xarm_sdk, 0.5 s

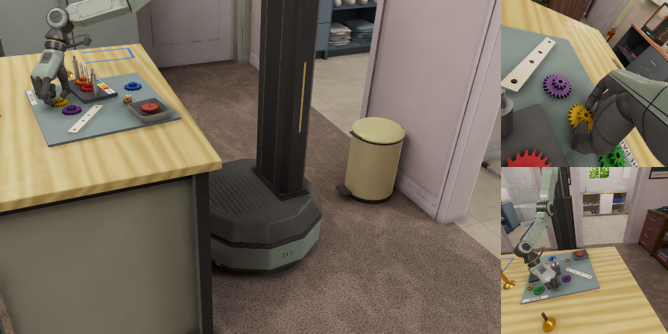R 703 -65 756, -5 5 -100, 72 69 0, 17, tips 22 31 129, 23 82 130, 8 53 90, -13 48 79. Base. Camera 823 1520 1418, -40 -75 -52, -89 45 2
arm.set_servo_cartesian([703.1, -64.9, 756.3, -179.8, -4.0, 133.7])
arm.set_gripper_position(125)
arm.move_thumb(22.0, 31.2, 129.1)
arm.move_index(22.8, 81.7, 130.3)
arm.move_middle(8.1, 52.8, 89.6)
arm.move_ring(-13.5, 48.3, 79.4)
base.move(0.0, 0.0, 0.0)

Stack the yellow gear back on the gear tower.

arm.set_gripper_position(69)
arm.move_thumb(22.0, 35.4, 128.5)
arm.move_index(23.3, 72.8, 130.4)
arm.move_middle(8.1, 52.4, 88.8)
arm.move_ring(-13.5, 49.1, 79.3)
base.move(0.1, 0.0, 0.0)
